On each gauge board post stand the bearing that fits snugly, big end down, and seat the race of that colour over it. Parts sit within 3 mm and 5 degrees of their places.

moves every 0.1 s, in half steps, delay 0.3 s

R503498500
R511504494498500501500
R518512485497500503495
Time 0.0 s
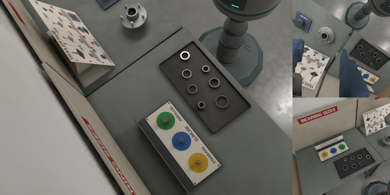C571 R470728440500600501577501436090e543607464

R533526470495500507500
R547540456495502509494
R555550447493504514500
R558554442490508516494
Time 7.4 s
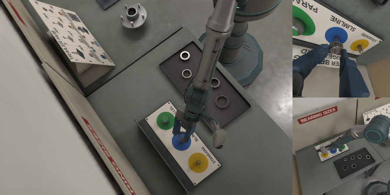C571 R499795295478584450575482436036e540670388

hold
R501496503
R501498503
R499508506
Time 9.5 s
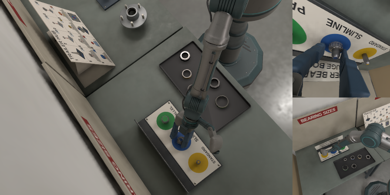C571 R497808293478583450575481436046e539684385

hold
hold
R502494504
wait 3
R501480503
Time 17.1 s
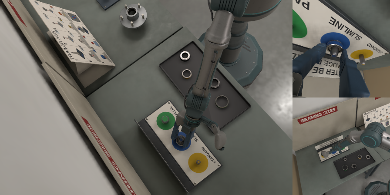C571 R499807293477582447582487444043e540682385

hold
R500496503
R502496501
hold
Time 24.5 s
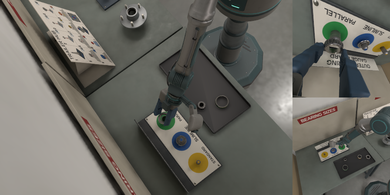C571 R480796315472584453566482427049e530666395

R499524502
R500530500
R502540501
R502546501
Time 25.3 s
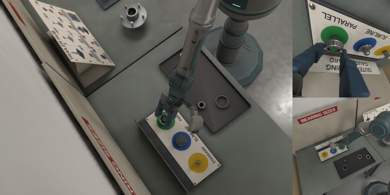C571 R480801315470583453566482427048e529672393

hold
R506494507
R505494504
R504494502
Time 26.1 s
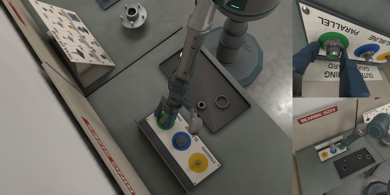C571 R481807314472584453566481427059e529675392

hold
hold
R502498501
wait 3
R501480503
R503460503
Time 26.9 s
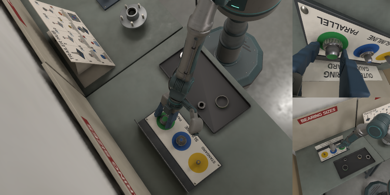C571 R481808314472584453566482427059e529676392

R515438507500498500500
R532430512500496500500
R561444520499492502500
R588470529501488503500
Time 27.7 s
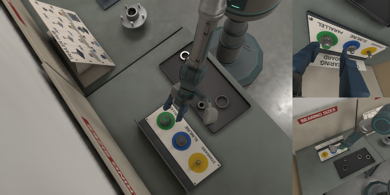C571 R496793318474583451571483432059e536659395

R601508534501480503500
R602508534502480501500
R601508535502480501500
R601508535500480503500
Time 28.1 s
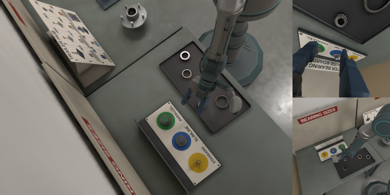C571 R517795325478583448580485442063e545653394

R595512532499480501500
R582514528499482501503
R556518520500488500500
R533516512500492500500
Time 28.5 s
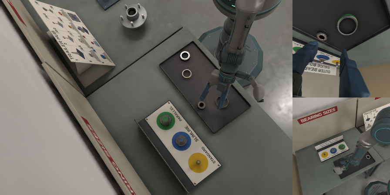C571 R536796331483582446587486453063e555651391

R515508506
hold
R500498503
hold
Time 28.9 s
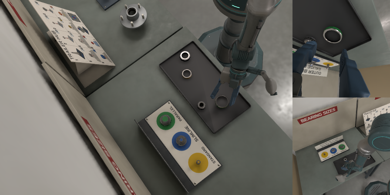C571 R550801335488582444592487462066e561653389

R500498503
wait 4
R498496504
hold
hold
R500498503
hold
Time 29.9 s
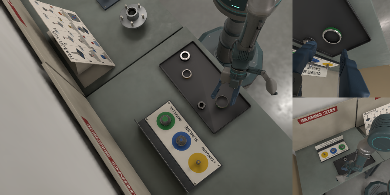C571 R550801335488582444592487462066e562654388

R500500503
R498508504
R495520504500502500500
R494530505
R495532504
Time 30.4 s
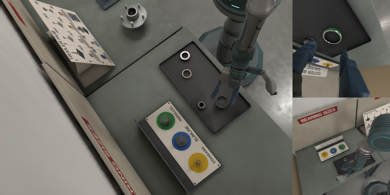C571 R550801335488582444592487462066e561654388

R498528504
R498522504
R498514504
R500508503
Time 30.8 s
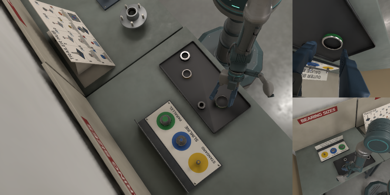C571 R549808335488582444591487461066e560660386

R500502503
hold
R500496503500500500476
hold
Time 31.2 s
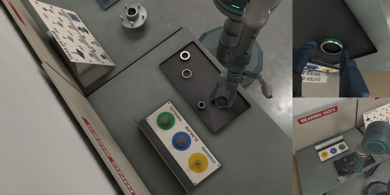C571 R549811336488582444591487461066e560663384

hold
hold
hold
hold
hold
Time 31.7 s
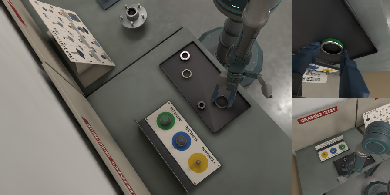C571 R549811336488582444591487461057e560664384

hold
R498480501
R493460500500502500500
R464452492500508500500
R434454482500512500500
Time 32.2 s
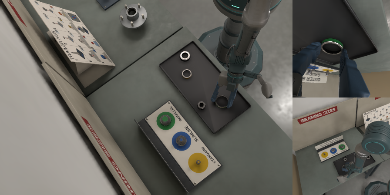C571 R549811336488582444591487461056e560664384

R411464473500514500500
R399472469500516500500
R396476468500516500500
R398476469499516501500
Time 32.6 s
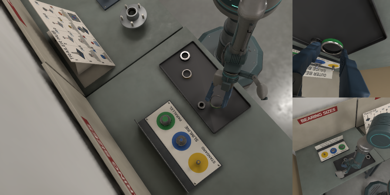C571 R539802332485582445589487456056e556657388

R397478469499516501500
R396480469499516501500
R397482468500514500500
R398486468500512500500
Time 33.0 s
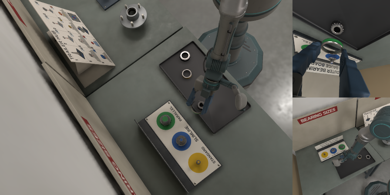C571 R517798325479582447583487446056e546656392

R403492470499512502500
R413496475499510502500
R435500484499508502500
R458502489
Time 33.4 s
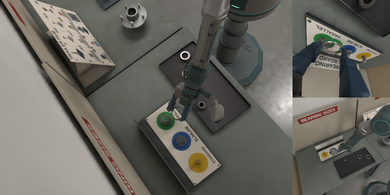C571 R495795318474583450577487438056e537659394

R481500496
hold
hold
hold
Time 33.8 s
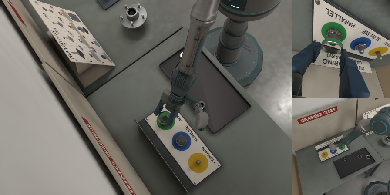C571 R483796314471582451574487434056e531665395

hold
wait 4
R502514504
R502530504
R501538503
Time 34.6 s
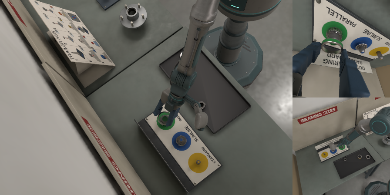C571 R482796314471582451574487434056e531666395

R500532503
R500526503
R500520503
R501516503
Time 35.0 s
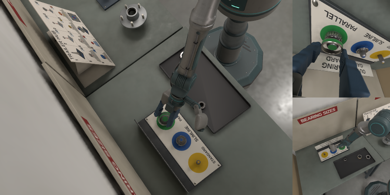C571 R482802314471582451574487434056e530670393

R501510503498500499510
R502504501
hold
hold
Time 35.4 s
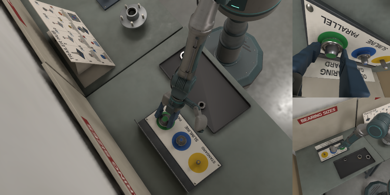C571 R482807314471582451574487434056e529675392

hold
hold
R502496501
hold
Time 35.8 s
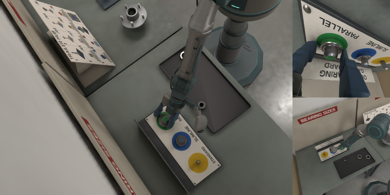C571 R483808314471582451574486434066e529676392

hold
R502496501
hold
R502494501
R501480503
R502464504
R510444507
R524432511500498500496
R549442523500496500500
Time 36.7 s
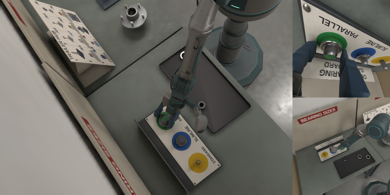C571 R483807314471582451574486434066e530674392

R574466538499494502490
R589488544497494501500
R592500543496494499494
R590508542495494497500
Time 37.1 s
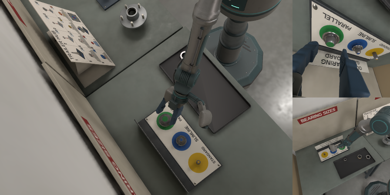C571 R488795316472582450575486435062e533662395

R588512542495494497496
R581514538497494498500
R569518534498494499500
R548520525498496499500
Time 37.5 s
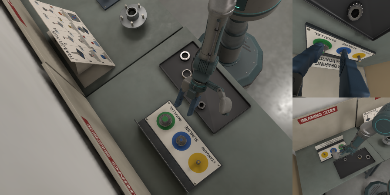C571 R507794325474580446578484439050e541655395

R526518515498498499500
R510510507
hold
hold
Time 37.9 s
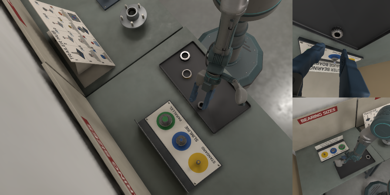C571 R522798331477579444580482442046e547655392

hold
hold
hold
R498498503
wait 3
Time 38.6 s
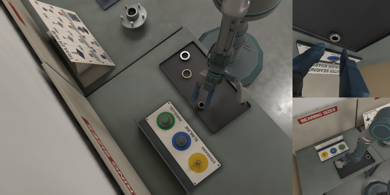C571 R523800332478579443580482443046e547656391

R499508504
R498520506
R496530507
R495532504
R498530503
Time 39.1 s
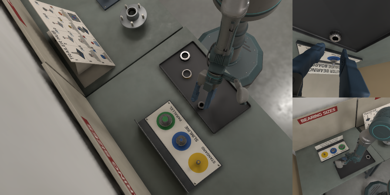C571 R523801332478579443580482443046e547657391

R499522504
R499514504
R501508503
R501502503
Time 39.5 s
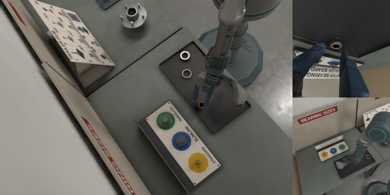C571 R522808332478579443580482443046e545663389

hold
R498498503500502500476
hold
R501498503500500500500
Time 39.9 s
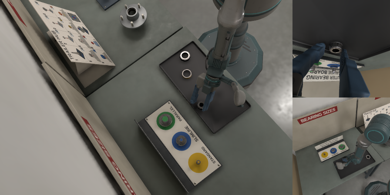C571 R522811333478579443580482443046e544666388

hold
hold
R501496503
hold
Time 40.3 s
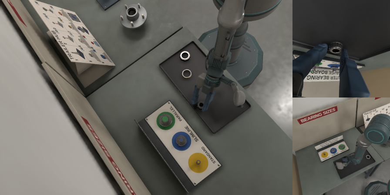C571 R522811333477579444579482442036e545666388

hold
R501480503
R499462497
R496450473500498500500
R494450443
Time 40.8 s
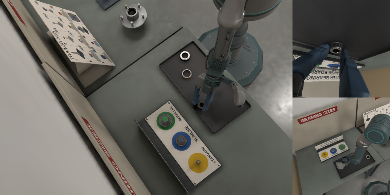C571 R522810333477579444580482442035e545666388

R491456420500496500500
R491466407500496500500
R490470403498496499500
R491472403498496499500
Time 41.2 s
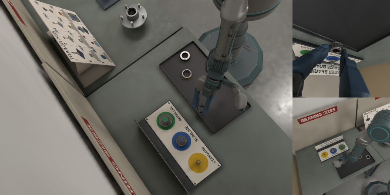C571 R521802327478579443580482443035e547660390

R490476404497496500500
R490480401497496500500
R490488401498496499500
R491494401498496499500
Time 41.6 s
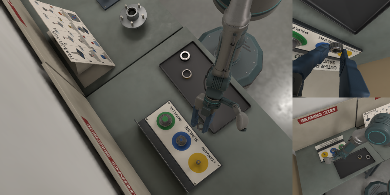C571 R519796303480580443582482445035e549662388

R491498408497496500500
R496498419
R496498442497498500500
R497500465
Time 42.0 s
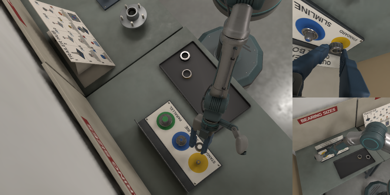C571 R516795281481580443583482447035e549673384

R498498486
R501498498
hold
hold
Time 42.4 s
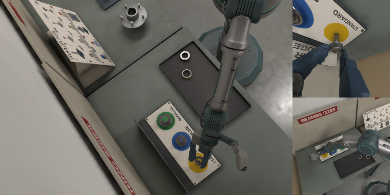C571 R515795270482580442584481448035e550685381

R498506503
R495516504
R495524504
R498524503
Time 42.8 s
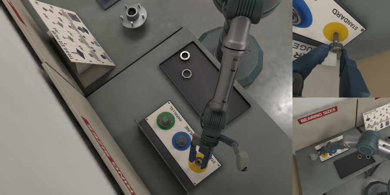C571 R515796270482579442584481448035e550686380

R500522503
R501522506
R501524506
R499522504
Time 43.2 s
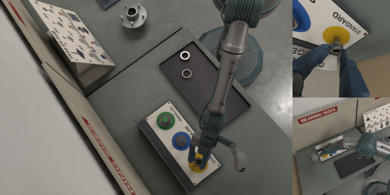C571 R514801269482579442584481448035e549691380

R500516503
R500508503500500500510
hold
R499498504
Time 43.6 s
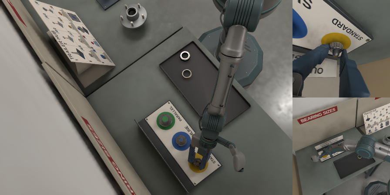C571 R514806270482579442584481448035e549696379

hold
hold
R502496504
R503496502
hold
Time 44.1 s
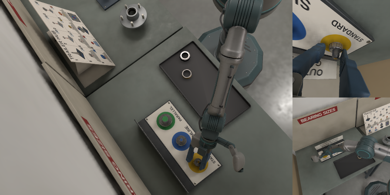C571 R514808269482579442584481448045e549697379

hold
hold
hold
hold
R502494504
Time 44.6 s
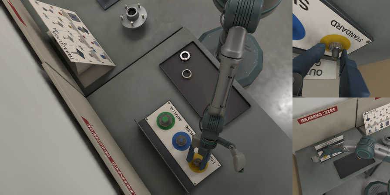C571 R515808269482579442584481448045e550698379

hold
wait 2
R499478504
R500456507
R497434523
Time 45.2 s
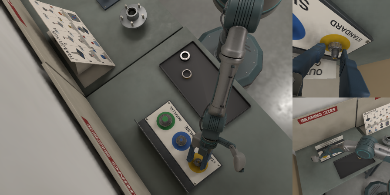C571 R515808269482579442584481448045e550697379

R498430546500502500500
R495446576502504501500
R492470601502504501500
R491488613502504501500
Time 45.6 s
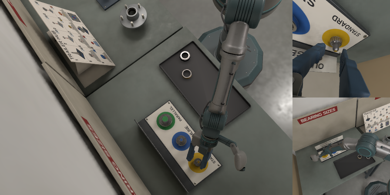C571 R515800271482579442584481448045e550688380

R490496614502506501503
R489500616504506501500
R490502616504506501500
R491502615503506502500
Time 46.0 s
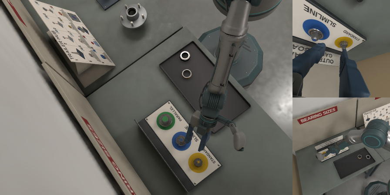C571 R514793287480579442583482447045e548668386

R490506616503506502500
R489506615504506501500
R488508615504508501500
R491508615503508502503
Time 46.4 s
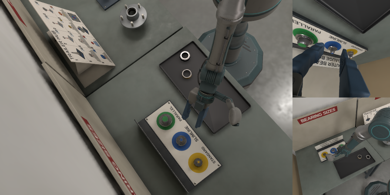C571 R512793314477580444580483443048e545657392

R492508615503508502500
R489508615502510501500
R491508613502512501500
R492510608504512501500
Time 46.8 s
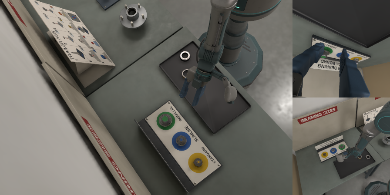C571 R511795334474580447578485439048e540651397

R492514595504510501500
R494518568502508501500
R498518541
R500512519
